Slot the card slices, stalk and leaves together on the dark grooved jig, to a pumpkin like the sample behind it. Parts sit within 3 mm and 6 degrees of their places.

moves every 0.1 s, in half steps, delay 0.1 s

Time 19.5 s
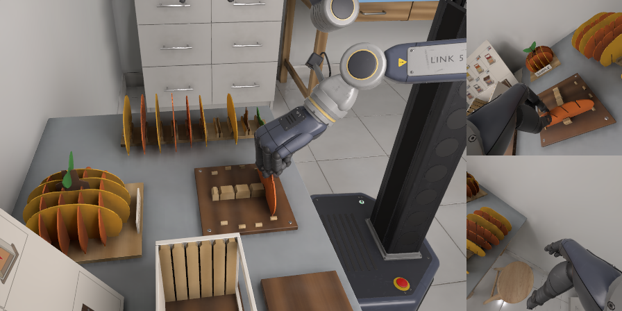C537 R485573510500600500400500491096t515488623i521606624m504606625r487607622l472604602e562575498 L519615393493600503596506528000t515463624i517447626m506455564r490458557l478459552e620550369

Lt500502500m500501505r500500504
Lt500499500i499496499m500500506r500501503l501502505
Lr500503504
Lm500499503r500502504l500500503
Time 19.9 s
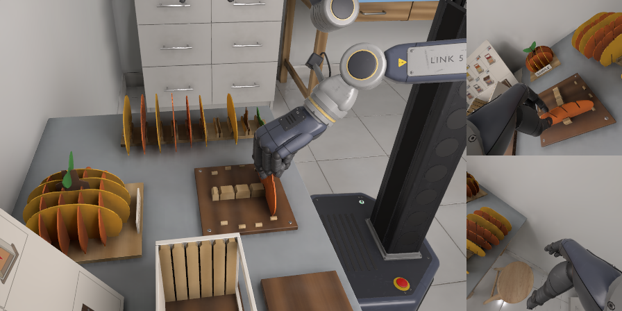C537 R485573510500600500400500491096t515488623i521606624m504606625r487607622l472604602e562575498 L519615393493600503596506528003t515467624i516441626m506456569r490458560l478459555e620550369

L503488502m500500502l500500502e496488492
L503472502m500500502r500500502l500500502e487466479
L494454508r500500502e477458473
L483438522m500500502e464466475
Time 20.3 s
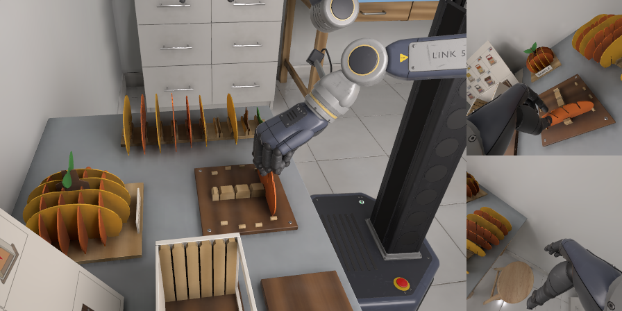C537 R485573510500600500400500491096t515488623i521606624m504606625r487607622l472604602e561575498 L519612393493600503596506528002t515465624i516441626m506456572r490461564l478460558e619547367

L465446544r500499501e441496484
L445472564497500501500m500501501r500499501e412536498
L434492576m500501501e398562516
L432498580e389556524
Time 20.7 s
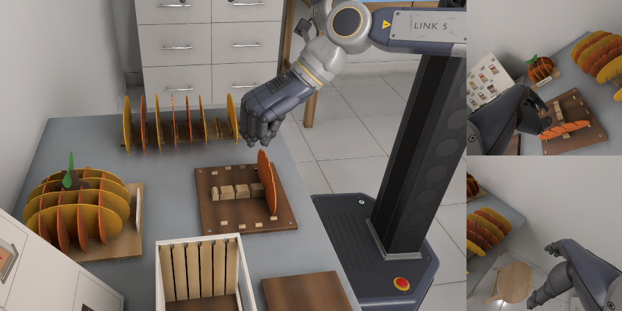C537 R485573510500600500400500491096t515488623i521606624m504606625r487607622l472604602e561575498 L511602401493600503596506528002t515465624i516441626m506456574r490460566l478461559e606546364

L432498580497500501500e384540528
L432498580e384526536
L432498582497500501500e387518542
L432498582e393512548
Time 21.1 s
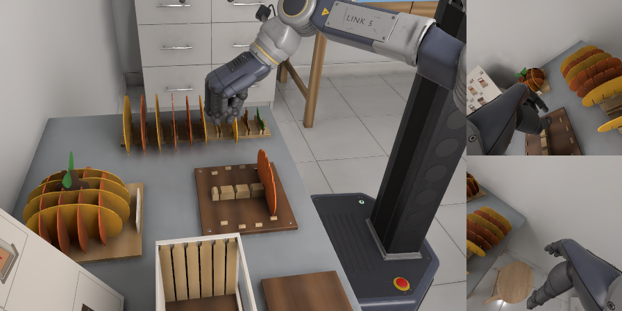C537 R484573510500600500400500491096t515488623i521606624m504606625r487607622l472604602e561575498 L495602419493600501596506528001t515465624i516441626m506457574r490460566l478461559e581556370

L432498582e398504554
L432496580499502502500e405496559
L433500578497502501500e410494565
L435508579e419492571
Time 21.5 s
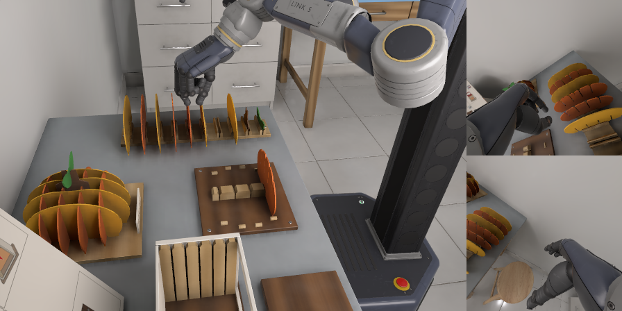C537 R484573510500600500400500491096t515488623i521606624m504606625r487607622l472604602e562575498 L480602436494600500596506527001t515465624i516441626m506457574r490460566l478461559e558556382

L449524562499500502500
L472544534
L492552512
L500542500
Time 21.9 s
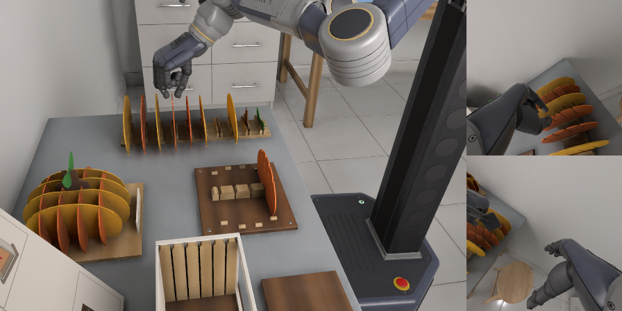C537 R484573510500600500400500491096t515488623i521606624m504606625r487607622l472604602e562575498 L468608449494600499596506527001t515465624i516441626m506457574r490460566l478461559e546557394

L501526498
hold
hold
L502498501
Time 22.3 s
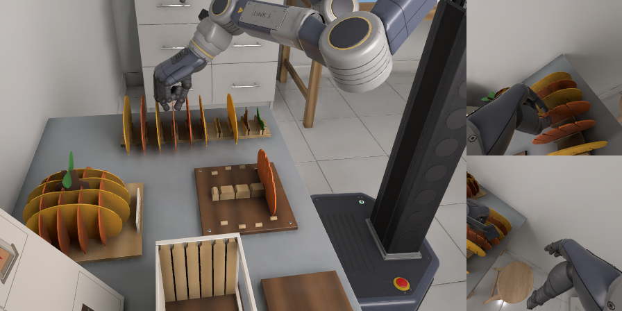C537 R485573510500600500400500491096t515488623i521606624m504606625r487607622l472604602e562575498 L468615449494600499596507527001t515465624i516441626m506457574r490460566l478461559e547560396

hold
hold
hold
L503498499
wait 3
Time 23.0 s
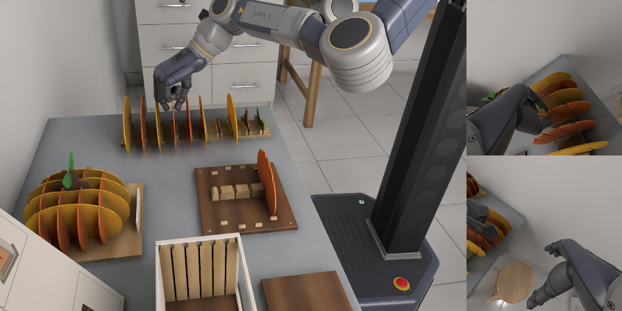C537 R485573510500600500400500491096t515488623i521606624m504606625r487607622l472604602e562575498 L468614449493600499596507527001t515465624i516441626m506457574r490460566l478461559e547560395

Lt500495500i501505500
hold
L504498501t500495500i501506500
Lt500495500i501506500
Lt500497499i500504499
